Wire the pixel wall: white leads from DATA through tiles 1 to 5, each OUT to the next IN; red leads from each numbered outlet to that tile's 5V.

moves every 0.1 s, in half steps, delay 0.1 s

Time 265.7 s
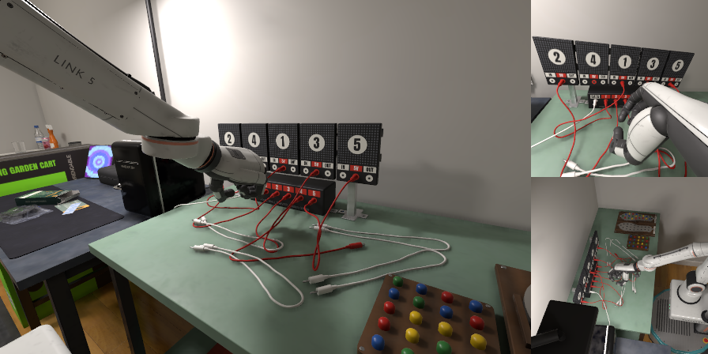C516 R472559407483585549583485553003t524549655i526584656m509562605r486557594l469556585e402458285

R439562503494452518500
R450552504494460518500
R466540503494472515500
R483522500496484509500
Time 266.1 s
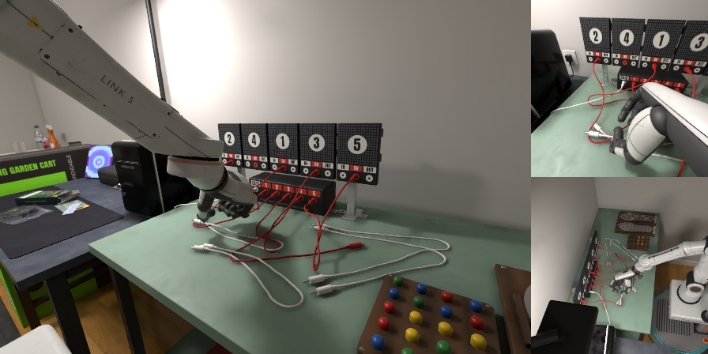C516 R458571407459584536563498577003t524549655i526584656m509562605r486557594l469556585e410457295

hold
R499502502
hold
R499502502
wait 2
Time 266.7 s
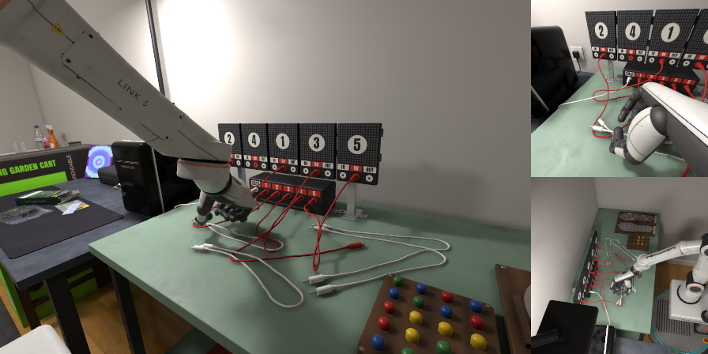C516 R456573406455583533559500580003t524549655i526584656m509562605r486557594l469556585e413457298

R499504502
hold
hold
hold
R489498505500496500500
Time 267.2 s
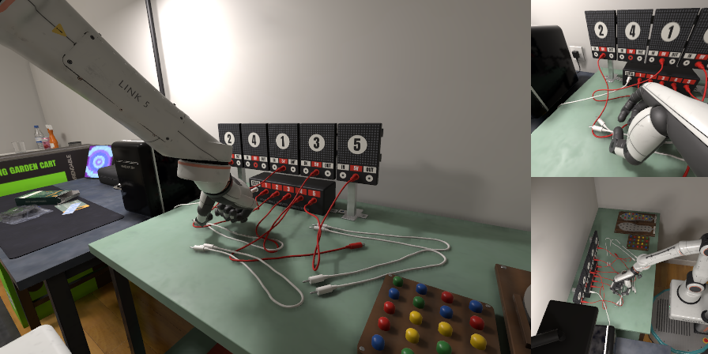C516 R456573406455583533559500580003t524549655i526584656m509562605r486557594l469556585e413457299

R480494508501494498500
R470492511501490498500
R463490513500488500500
R462496515502490501500
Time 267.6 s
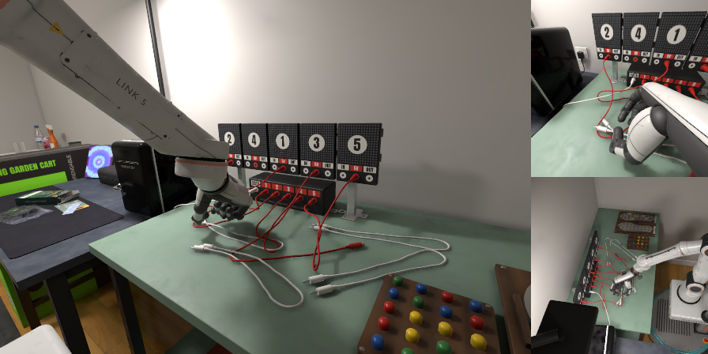C516 R453572408454583531556500583003t524549655i526584656m509562605r486557594l469556585e412457298

R462504515502492501500
R472516512
R483522510
R491526506
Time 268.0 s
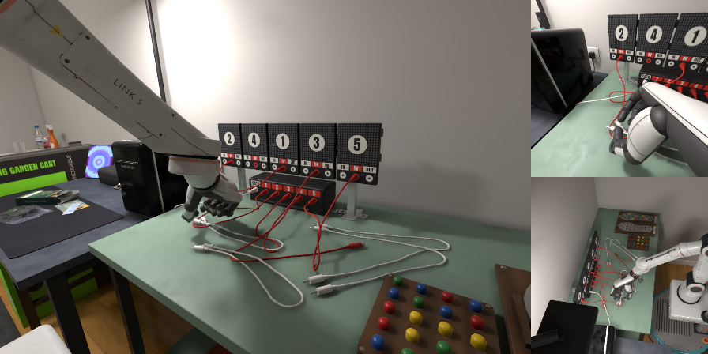C516 R446572410452583529551500586003t524549655i526584656m509562605r486557594l469556585e412457299

R496526502
R497520500
R497512500
R497508500
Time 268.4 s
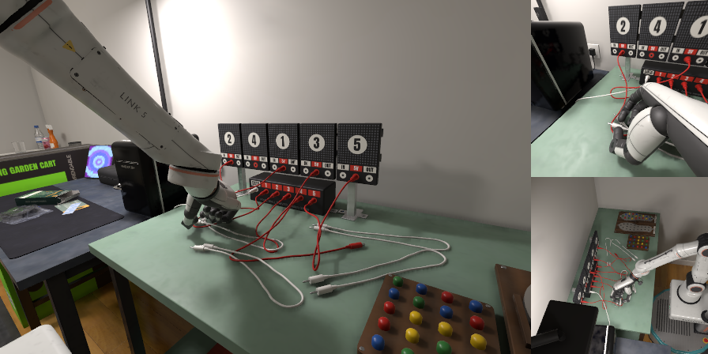C516 R445577411452583529551500586003t524549655i526584656m509562605r486557594l469556585e415458302

hold
hold
hold
Rt500505500i500496500
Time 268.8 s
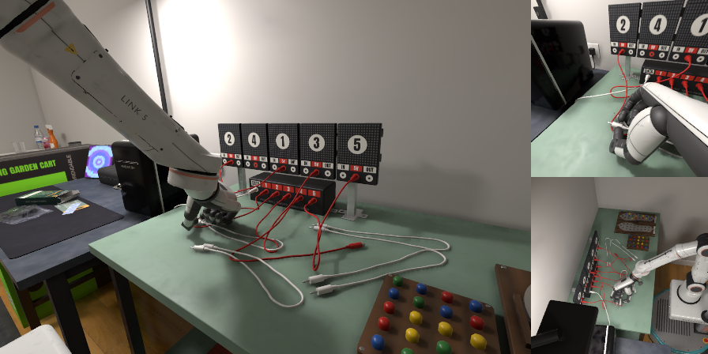C516 R445578411452583529551500586003t524549655i526584656m509562605r486557594l469556585e415458303

hold
Ri500495500
Rt500503500i500495500
Rt500503500
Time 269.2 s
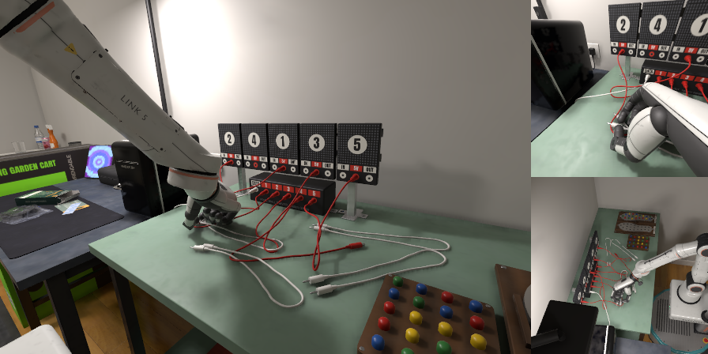C516 R445578411452583529551500586000t524553655i526580657m509562605r486557594l469556585e415458302

Rt500499500i500499500
Rt500500499i500499499r500500499l501500499
Rt500503498i501496498m500500496r500500496l501500496
Ri501495498m500500495
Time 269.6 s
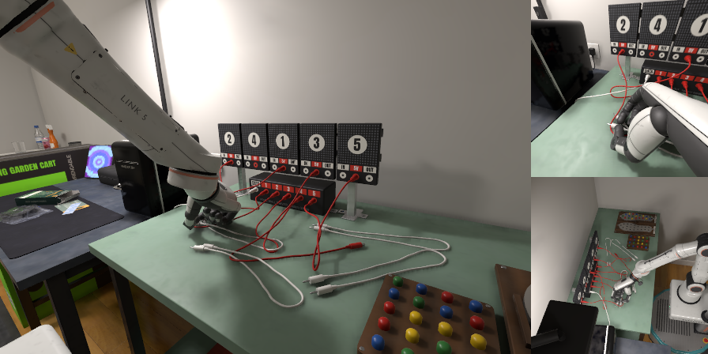C516 R445578411452583529551500586000t524554655i526578657m509562605r486557594l470556585e415458302

Ri500497499r500500496l501501496
Ri500498500m500500495r500500496l501501496
Rt500503499i500498499r500500496
Rt500502500m500500496r499501496l500501497
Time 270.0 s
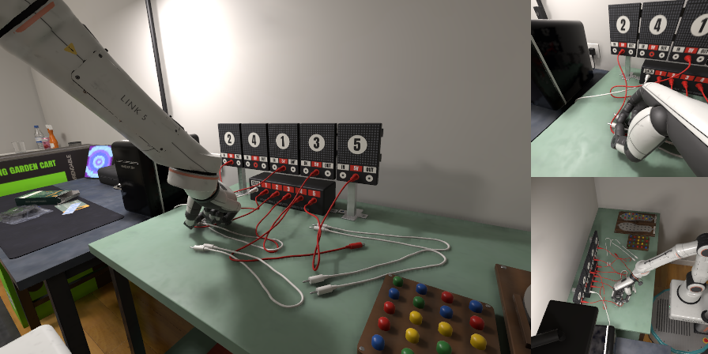C516 R445578411452583529551500586000t524556653i527575656m510562598r486557588l470557579e415458302

Rm500500496r499501496l500501497
Rt500502499
Rt500501500i500500499m500500499r500500499
Rt500497500i499505500m499499504r500499503l501499502
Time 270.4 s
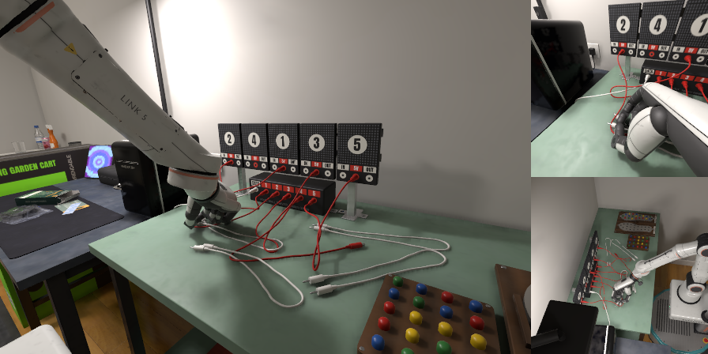C516 R445578411452583529551500586000t524557653i527575655m510562594r486557584l470558575e415458302

Rt500493501i499509501m499500507r500500509l500500505
Rt500492501i499509501r500500508l500499505
Rm500500503
Rm500500503r500500503l500500502
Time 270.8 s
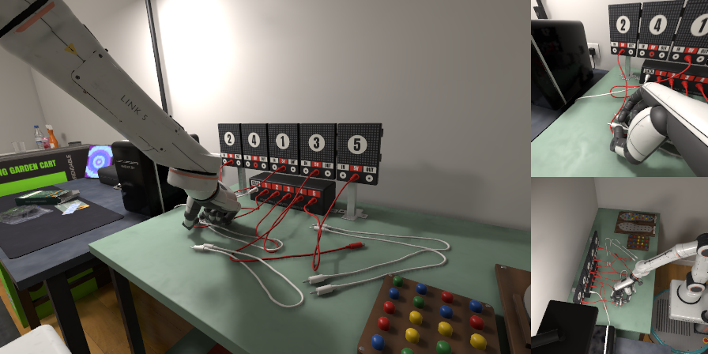C516 R445578411452583529551500586002t524550654i526584656m509562600r486557592l469557580e415458302

Rm500500503l500500502
Rm500500503l500500502
Rm500500503
Rl501499501
Rl501499501
hold
Rl500499501
R497498500
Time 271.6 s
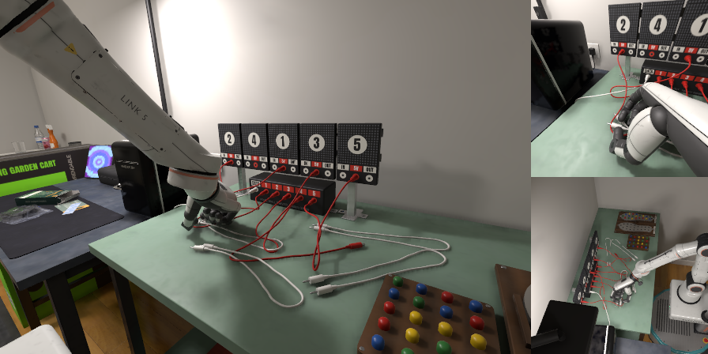C516 R445578411452583529551500586004t524548655i526585656m509561605r486557594l470556584e415458302

R497492500
R501486498
R508480496
R521480488
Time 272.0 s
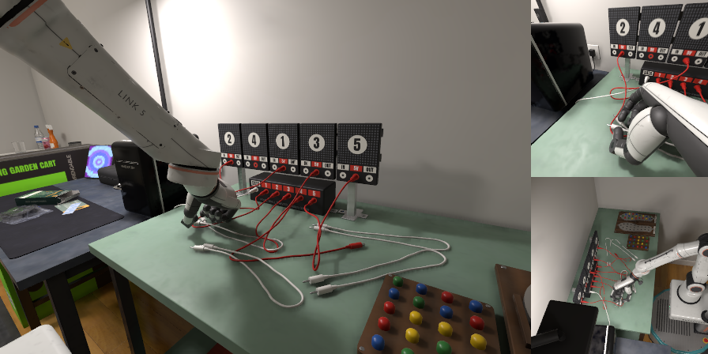C516 R445575411452583529551500586004t524548655i526585656m509561605r486557594l469555584e414458301

R534484480
R534492480
R525496486
R513500492
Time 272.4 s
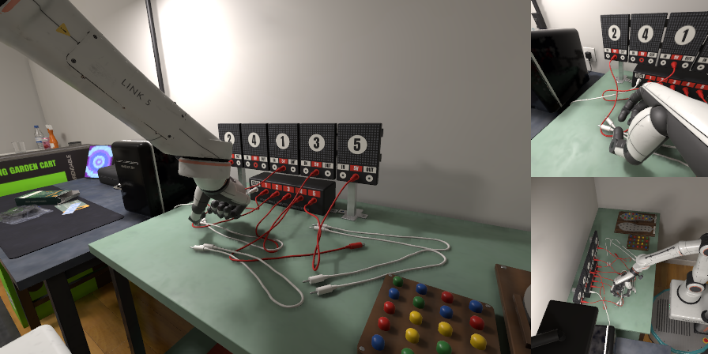C516 R451572407452583529551499586004t524548655i526585656m509561605r486557594l469555584e413457299

hold
hold
R485506507497500498500
R475510511498502496500
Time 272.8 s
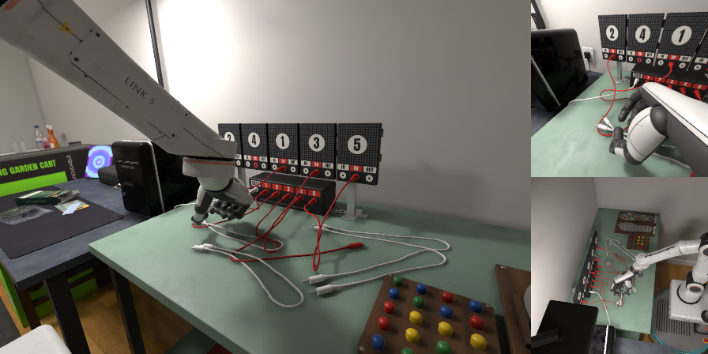C516 R453572406452583529551500586004t524548655i526585656m509561605r486557594l469555584e414457299

R467514516496502495500
R461518516496502495500
R468522514498500496500
R480522503500496497500
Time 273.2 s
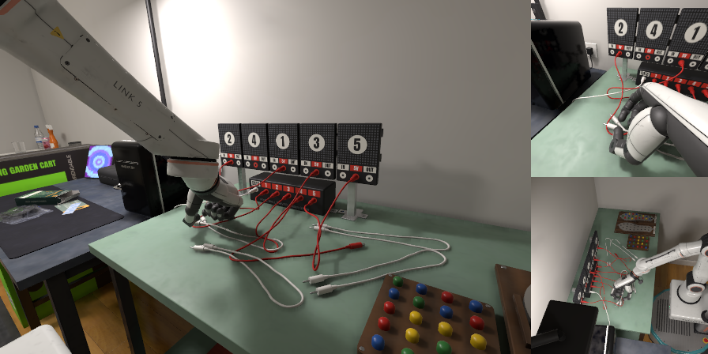C516 R446575409455585527552500586004t524548655i526585656m509561605r486557594l469555584e412457299

R486518492500492500500
R486512485502490501500
R487508481500488500500
R485506480500488500500
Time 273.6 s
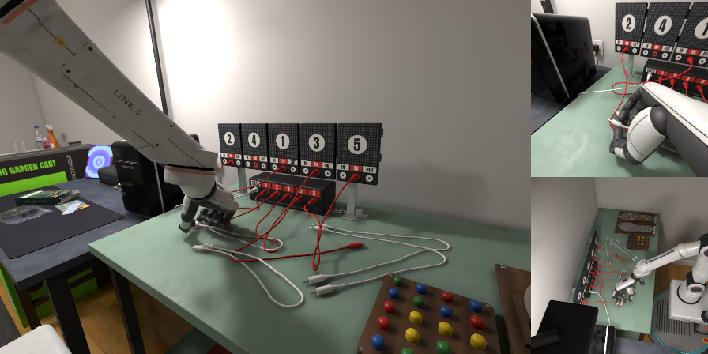C516 R443578407454585525547500589004t524548655i526585656m509561605r486557594l469555584e413457300

R486506478500488500500
R487508476500486500500i499499501
R488512479499486502500
R488516482499486502500
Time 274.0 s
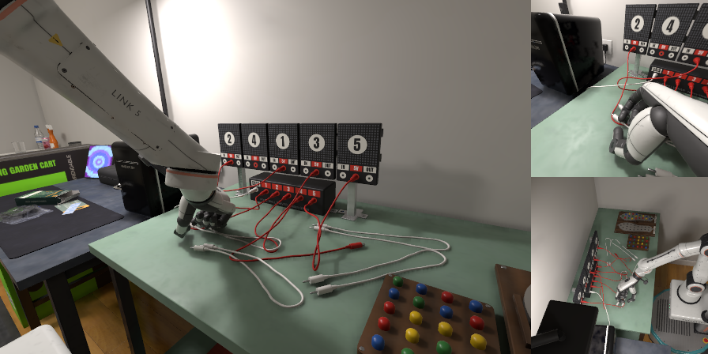C516 R441578403452585521539499592004t524548655i526585656m509562605r486557594l469555584e413457299

R490520486497486500500
R491520489497490500500
R492518494497494500500i499503503
Ri499504503
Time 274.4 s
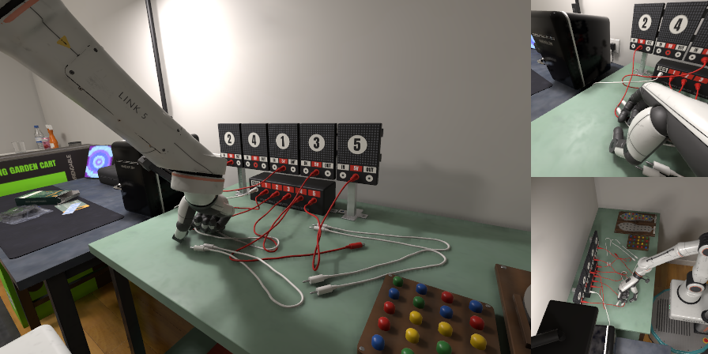C516 R440579399450585517531499595002t524548655i526582655m509562605r486557594l469555584e414458300

R494512501
Ri498505504
Rt500498500i498508504
R497508500i498509504
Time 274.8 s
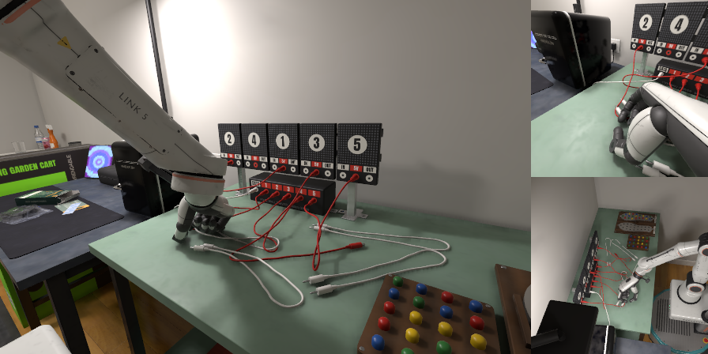C516 R440580399451585517530499595002t524548655i526582656m509562605r486557594l469555584e414458300

R500506500i498509504
R506504499i498508503
R510504497
R508506499
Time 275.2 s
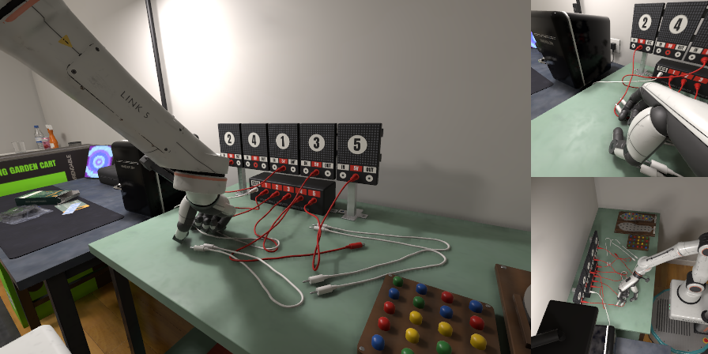C516 R441579398450585516530499596008t524547655i524590658m509562605r486557594l469555584e414458300

R504508501i499502500
R500508503i499501500
R499508502i499500500
hold
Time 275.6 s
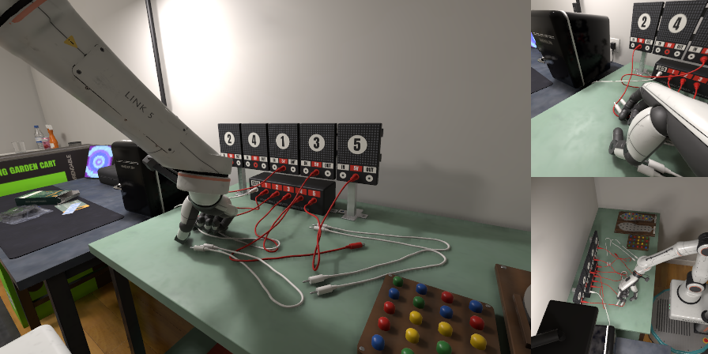C516 R442580398450585516529499596008t524546655i524590657m509562605r486557594l469555584e415458301

Ri499500500
Ri499500500
Rt500503500i500495500
Rt500504500i501495500
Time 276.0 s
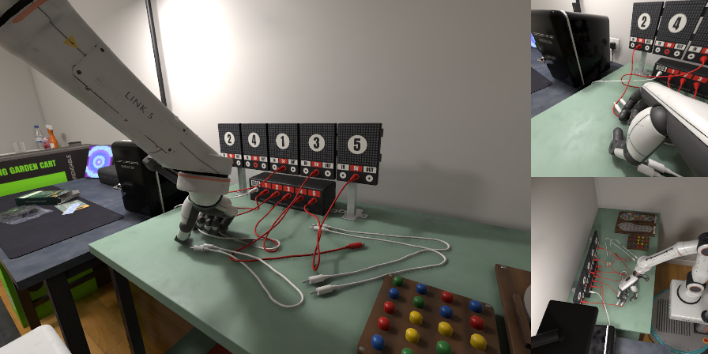C516 R442580398450585516529499596008t524546655i525589657m509562605r486557594l469555584e415458301

Ri501494500
Rt500503500i501494500
Ri500495500
Rt500503500i500494500
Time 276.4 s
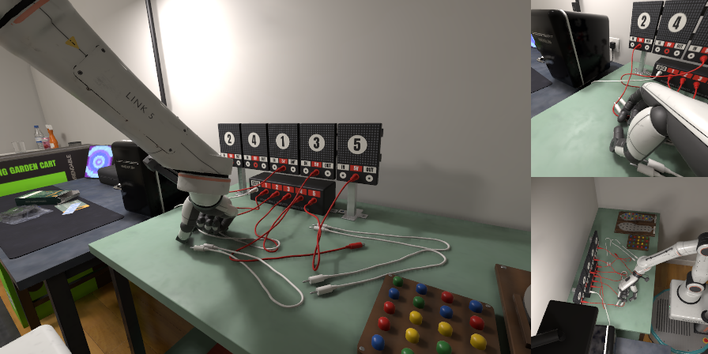C516 R442580398450585516530500596000t524551655i526582657m509562605r486557594l469555584e415458301

Rt500503500i500494500
Rt500504500i501494500
Rt500504500i501494499
Rt500504500i501494498
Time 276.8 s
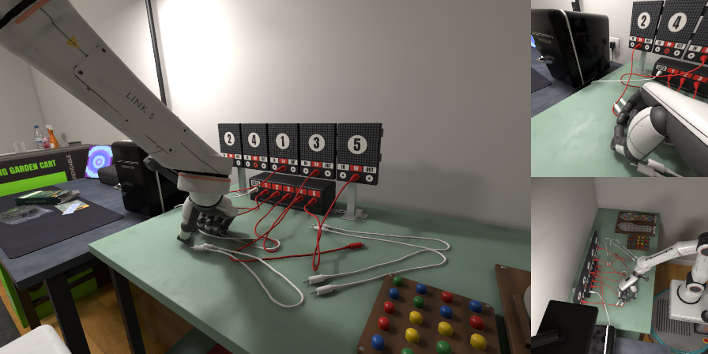C516 R442580398450585516530500596000t524554655i526577658m509561605r486557594l469555584e415458301

Rt500504500i501494498
Rt500504500
Rt500505500
Rt500506499
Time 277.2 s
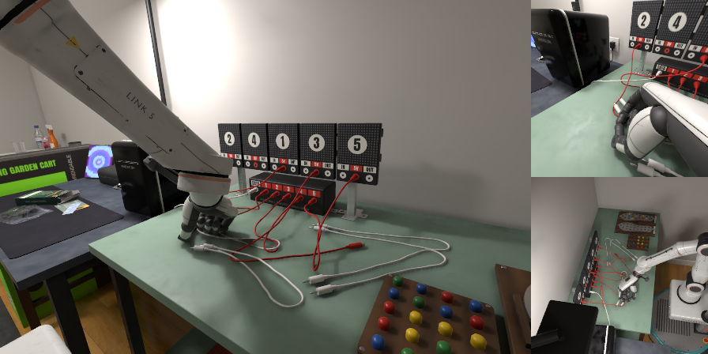C516 R442580398450585516530500596000t524557656i527574657m509561605r486557594l469555584e415458301

Rt500506499
Rt500503498i500497498
Rt501505496i501494496m500500498r500501497l501501498
Rt501508495i501491495m500500495r500500496l501501496
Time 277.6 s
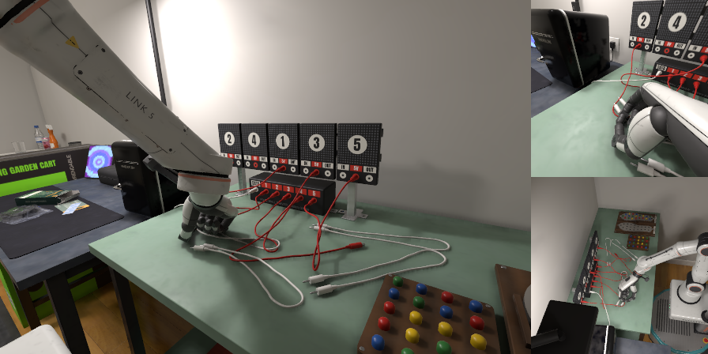C516 R442580398450585516530500596000t524558656i527575658m509562605r486557594l469555584e415458301

Rt502510495i502490494r500500496
Rm500500495r500500496l501501496
Rm500500496r500500496l501501497
Rm500500496r500500496l501501497
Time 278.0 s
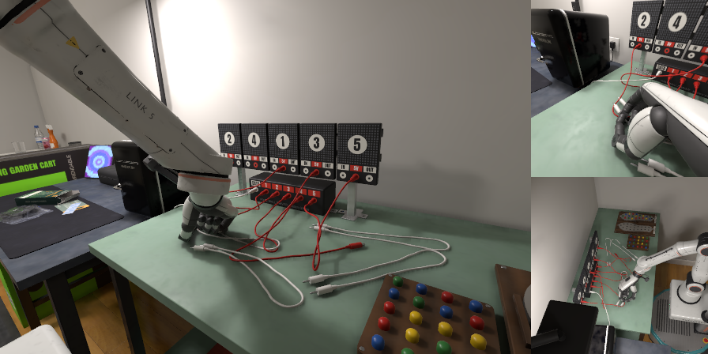C516 R442580398450585516530500596000t524559655i527574657m509562600r486557589l470556580e415458301

Rm500500496r500501496l500501497
Rm500500496r499501496l500501497
Rm500500496r499501496l500501497
Rm500500496r499501496l500501497
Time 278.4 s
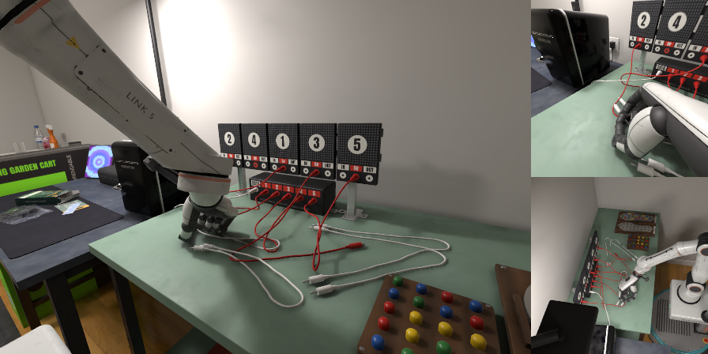C516 R442580398450585516530500595000t524559655i527574657m509562594r486558584l470558575e415458301

Rm500501497
Rm500501497r500502498l500501498
Rm500502498
Rr500502499
Rr499502499
hold
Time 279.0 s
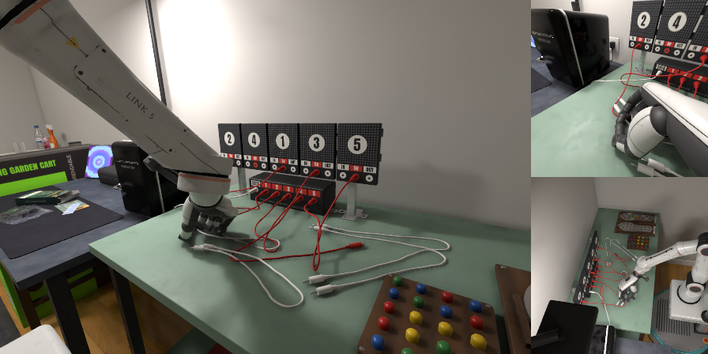C516 R442580398450585516530500595000t524559655i527574657m509564589r485561579l469560572e415458301

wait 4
R497494500
R497486500t501507496i501493496m500499502r500500501l501499502
R499476502t501499498i500501498m500499508r501496504
R500472503500502500500t500492499i498509499m500498515r501495509l502496508
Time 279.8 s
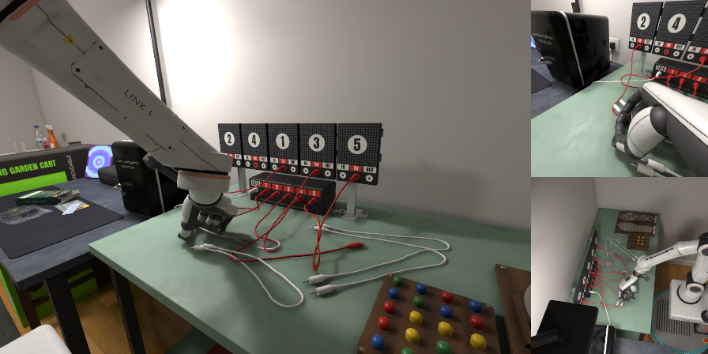C516 R442579398450585516530500595000t524559655i527574657m509564589r485561579l469560572e414458300

R507476507500510500500t500491500i498510500r500498508l501498507
R514486515500520500500r500500506l500499505
R520494520500526500500m499500503r500500503l500499502
R522498521500528500500i500501500r500500503l500500502
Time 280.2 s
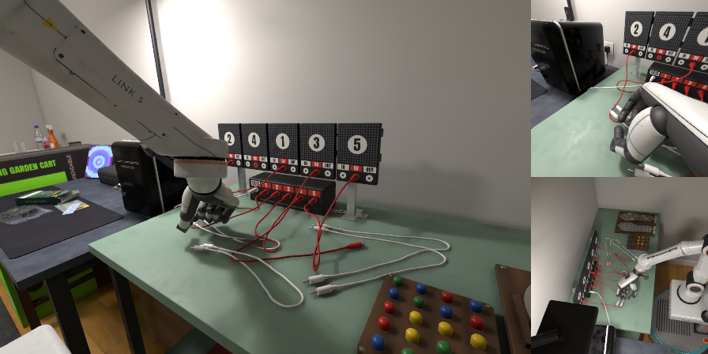C516 R444574399451585518535500594000t524551654i525583656m509562603r486557588l470556580e411457297

R517498517500524500500r500500503l500500502
R512500514501518498500r500500503l500500503
R504500508501510498500r500500502
hold
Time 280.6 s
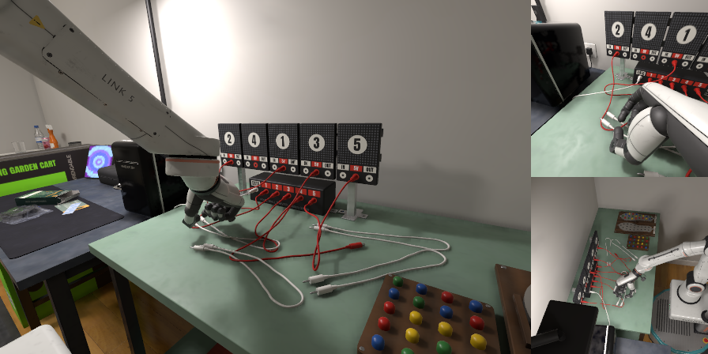C516 R449573404455585528553500585003t524549655i526584657m509562605r486557593l469556583e410457295

Rl501500501
hold
R500504500
R502510494498500499500
R504516488497498498500
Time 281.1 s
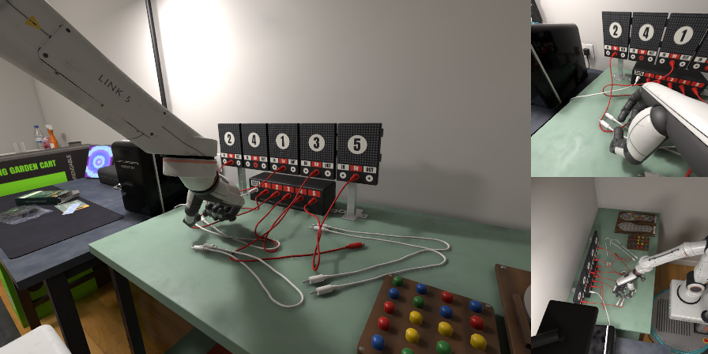C516 R449572404456585529554500584003t524549655i526585657m509562605r486557594l470556584e409457295

R506524482498498496500
R507530480498498496500
R503530482
R497526488498498499500
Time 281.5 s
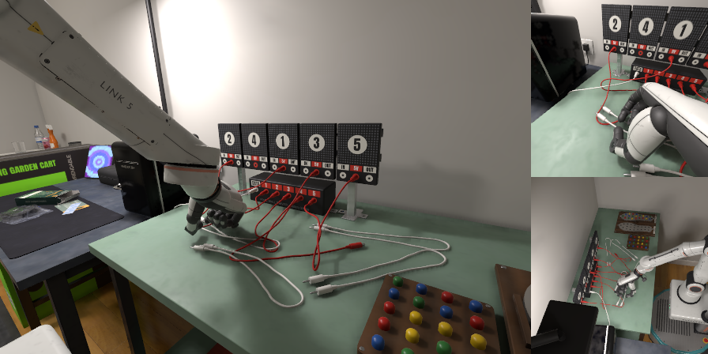C516 R451577401457586527553500585003t524549655i526585657m509562605r486557594l470556585e410457296

R491518491
R492512494500498497500
R495506497
Rt500499501
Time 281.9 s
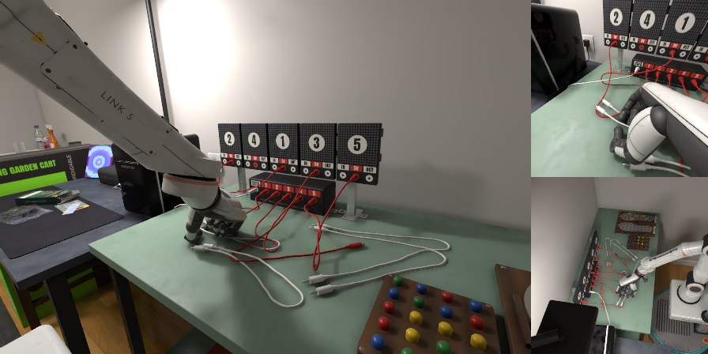C516 R450581398458587526552500585002t525550654i526585657m509562605r486557594l470556585e411457297

Rt500498501
hold
Rt499501501i500497500
Rt499504501i500495500
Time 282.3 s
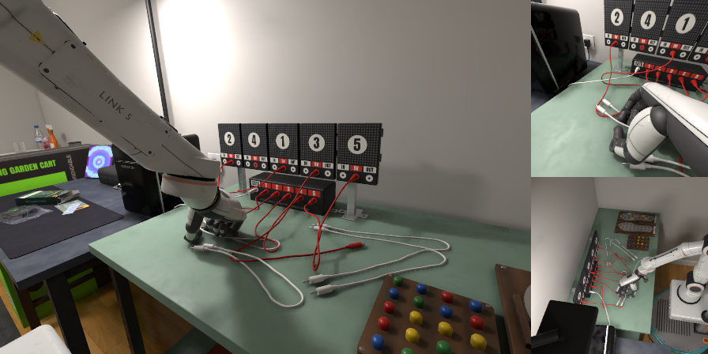C516 R450581398458587526552500586002t525550654i526585657m509562605r486557594l470556585e411457296

hold
Rt499504500i500495500
Rt499503500i500495500
Rt499503500i501495500
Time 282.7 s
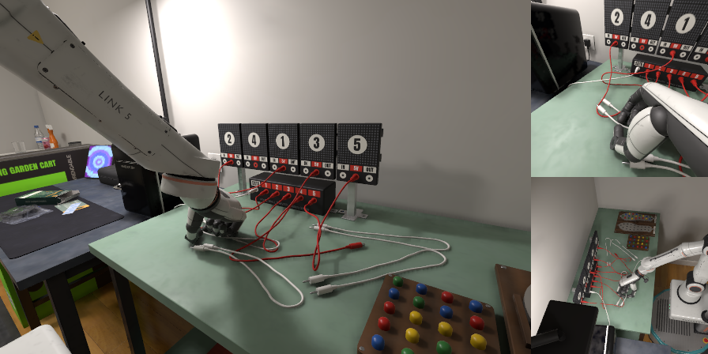C516 R450581398458587526552500586000t525553655i526581657m509561605r486557594l470556585e411457296

Rt500503500i501494500
Rt500503500i501494499
Rt499504500i500494499
Ri500495498
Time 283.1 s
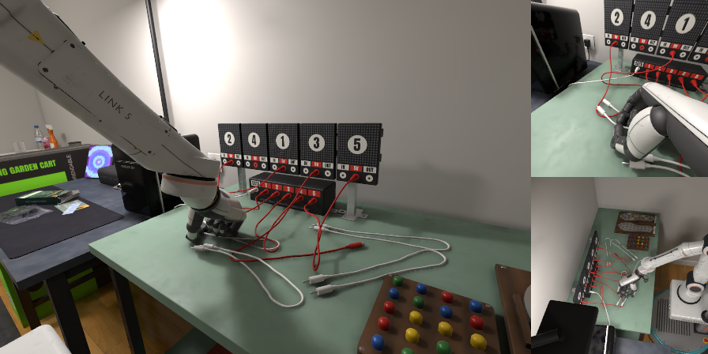C516 R450581398458587526552500586000t525556655i527575658m509561605r486557594l470556585e411457296

Rt499500500i500498499
Rt500504497i501494496m500501499r500500498l500500499
Rt500508495i502490494m500500496r500500496l500500496
Rt501512494i503488493m500500495r500500496l501500496
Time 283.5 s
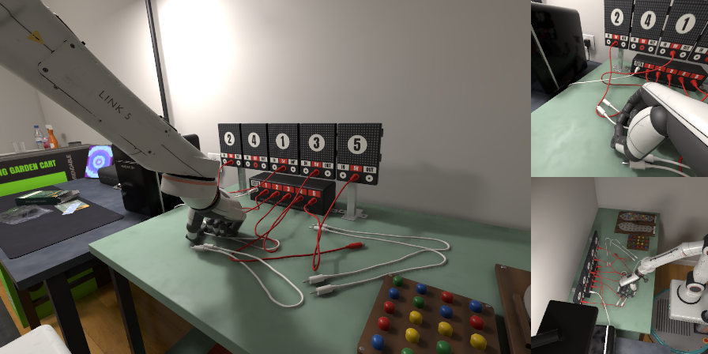C516 R450581398458587526552500586000t525556654i526575657m509562604r486557593l470556584e411457296

Rm500500495r500500496l501501496
Rt500511495m500500495r500500496l501501496
Rm500500496r500500496
Rm500500496r500501496l500501497
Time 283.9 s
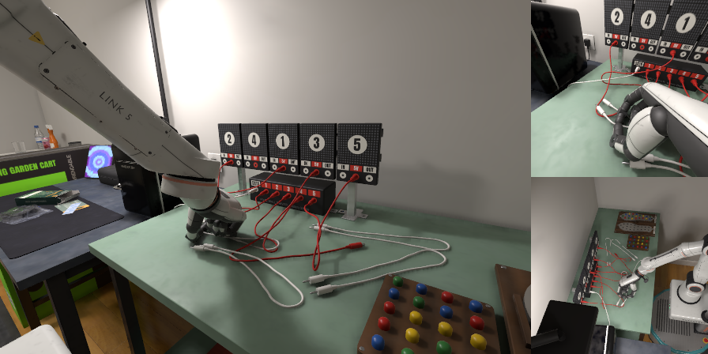C516 R450581398458587526552500586000t527556655i530574657m509562597r486557587l470557578e411457296

Rm500500496r500501496l500501497
Rm500500496r499501496l500501497
R497496500500500503500m500501496r499501496l500501497
R497488500504498505500
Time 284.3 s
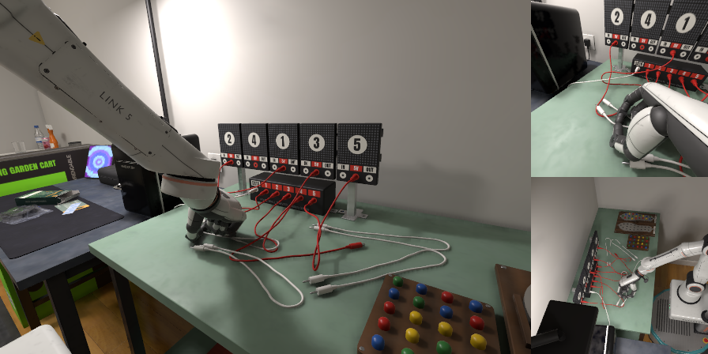C516 R450581398458587526552500586000t527556655i530574657m509562592r486558582l470558575e411457297

R497478500505494506500t499510495i499490494m500502498r500502498l500501498
R496470499504490508500t498506497i498493496m500502498
R490468497503484510500t498505498i498494497r500502499l500501499
R483474493503478510500t499506497r499502499
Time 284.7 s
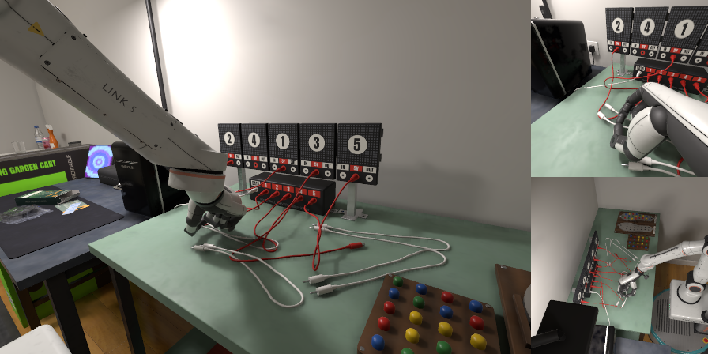C516 R449576398453584526548500588000t526556655i528574657m509564590r486559580l469559573e411457296

R478488486503472507500t500507497i501493496
R473502483502472504500t500508496i502492495
R478514486500480500500t500509495i502491494
R484522491498486496500t500508496i502491495
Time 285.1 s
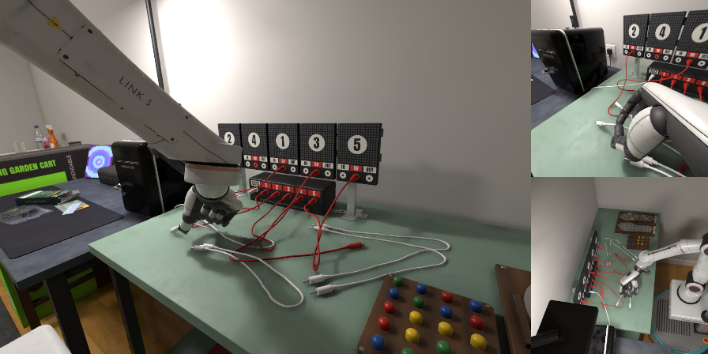C516 R444572394445581517530500596000t525556655i527574657m509564589r485561579l469560572e413457298

R493528495497494493500t500507497i501493496
R498532499497502493500t500505497i501494497
R500528500499504494500
R502520501498502496500
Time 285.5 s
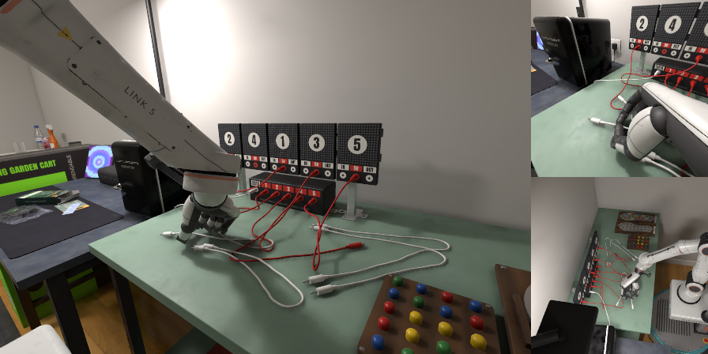C516 R443578393448584514527500596000t525556655i527574657m509564589r485561579l469560572e415458299

R500512500498502496500
hold
hold
hold
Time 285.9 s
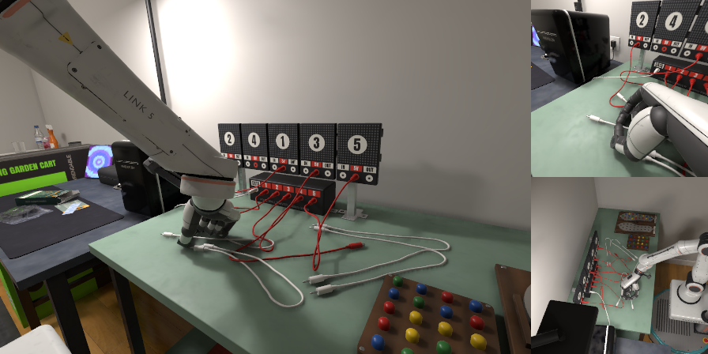C516 R444580393449585514528500596000t525555655i527574657m509564589r485561579l469560572e415458300

Ri501495497
Rt499502498i500499498m500500503r500499502l501499502
Rt499496499i499507499m500498509r500497509l502497507
Rt499492500i498512500m500496512r500498508l502495509
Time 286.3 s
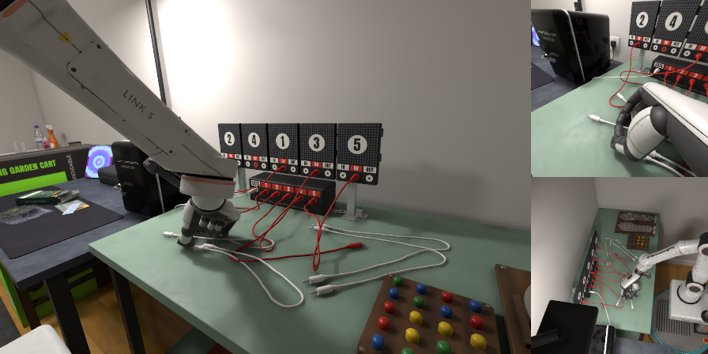C516 R444580393450585514528500596000t525555654i527575657m509564590r486560581l469559573e415458300

Rt499491500i498512500m500498511r500498511l501497509
Ri499507500m500500507
Rt500498500i500502500m500500503r500499504
Rm500501503r500500502l500500502
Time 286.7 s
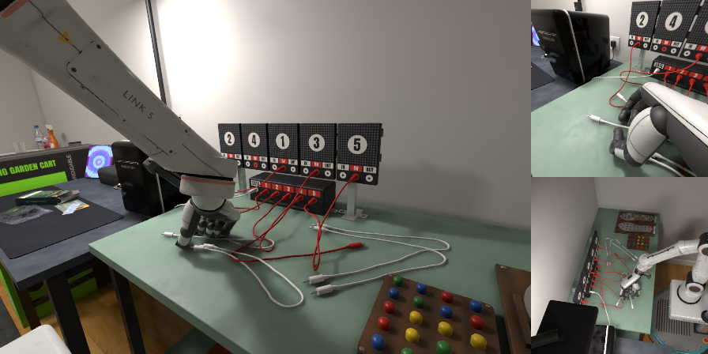C516 R444580393450585514528500596007t524546654i525587656m509561603r486557593l470555584e415458300

Ri500499500
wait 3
R496502502
R490502503
R484500506
R474500506500502500500
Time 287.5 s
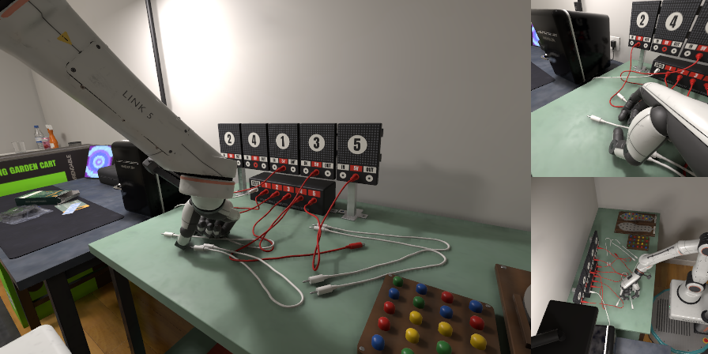C516 R444580393450585514528500596007t524547654i525587657m509562605r486557594l469555585e415458300

R468500507
R465500507500504500500
R467500508
R469502509
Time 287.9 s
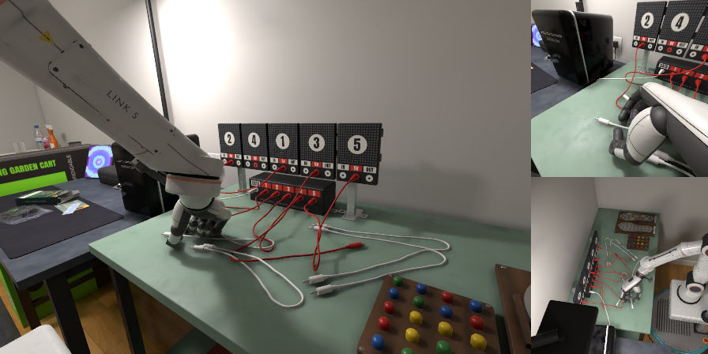C516 R437580394450585515529501596007t524547654i525587657m509562605r486557594l469555585e411457297

R470502508
R473506507
R478508506
R487510505
